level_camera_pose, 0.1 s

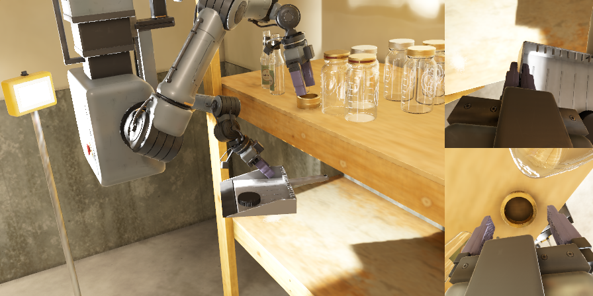R 217 367 1368, 22 97 -9, -40 0 -92, 94. L 106 678 1455, 64 77 0, 4 -4 -100, 7. Base. Camera 1004, -3 37 93, 100 8 0
R554592592522597491460500408094 L526669614564577500504496400007 B500500500

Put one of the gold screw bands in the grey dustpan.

R556597592522597491460500408094 L526669614564577499504495400000
